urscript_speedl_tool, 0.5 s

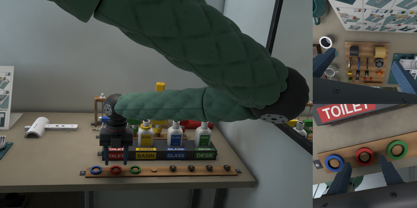R -109 531 809, 0 100 0, 99 0 11, 54. L -959 276 1049, 0 100 0, 100 0 -8, 110. Base. Camera 1383, 2 35 94, 100 -7 0

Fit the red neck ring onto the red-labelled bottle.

speedl(in_tool([0.002, 0.000, 0.050, 0.00, 0.00, 0.00]), a=5) # right
rq_move(130) # right
speedl(in_tool([0.000, 0.000, 0.000, 0.00, 0.00, 0.00]), a=5) # left
rq_move(0) # left
set_base([0.000, 0.000, 0.000])
